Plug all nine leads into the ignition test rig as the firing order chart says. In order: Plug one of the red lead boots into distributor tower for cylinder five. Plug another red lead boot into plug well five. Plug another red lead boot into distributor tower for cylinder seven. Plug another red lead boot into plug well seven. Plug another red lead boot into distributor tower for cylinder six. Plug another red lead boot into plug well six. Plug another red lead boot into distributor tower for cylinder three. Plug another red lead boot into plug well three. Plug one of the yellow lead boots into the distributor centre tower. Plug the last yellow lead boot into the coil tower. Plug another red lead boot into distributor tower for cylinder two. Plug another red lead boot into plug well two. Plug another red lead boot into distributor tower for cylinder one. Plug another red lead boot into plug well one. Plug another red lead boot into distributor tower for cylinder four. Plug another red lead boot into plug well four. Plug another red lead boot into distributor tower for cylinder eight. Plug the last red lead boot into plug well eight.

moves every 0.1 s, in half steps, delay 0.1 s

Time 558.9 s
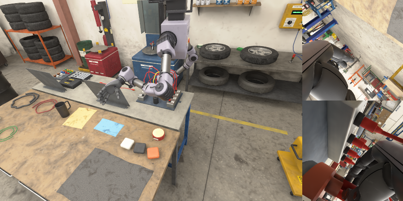C538 R523727592430520432571506429012t516531624i521557626m505557625r488543556l472540551e595661627 L430644441500518402595470494096t515512623i526395624m505394625r484394622l460398603e512628434

hold
Rt500523492i499487495m500490495
Rt500507498i500496499m500497499
Rt500499500i500501500m500501500
hold
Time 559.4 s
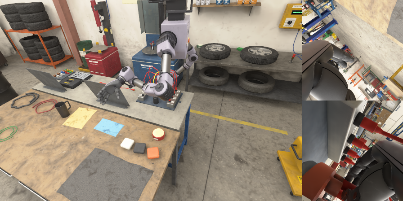C538 R523727592430520432571506429014t516529624i521559627m505558625r488543556l472540551e595661627 L430644441500518402595470494096t515512623i526395624m505394625r484394622l460398603e512628434

Ri500501500m500501500
Rt499500500
Rt500497500i500503500m500503500
Rt499495499i501509499m500507499r500498503l500499503
Rt499496500i501507499m500506500r500499505l501498505
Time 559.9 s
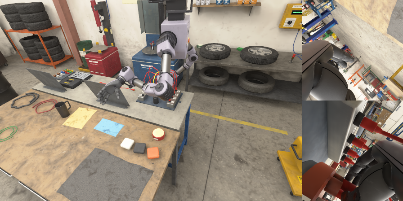C538 R523727592430520432571506429022t516526624i522563626m505562625r488543556l472540552e595661627 L430644441500518402595470494096t515512623i526395624m505394625r484394622l460398603e512628434

Rt499500500i500504499r500499505l501498506
R504498503t500503500i500500499r500499506
R514488514t500504500i500499500r500499505l500499503
R530478531r500499504
R549476550
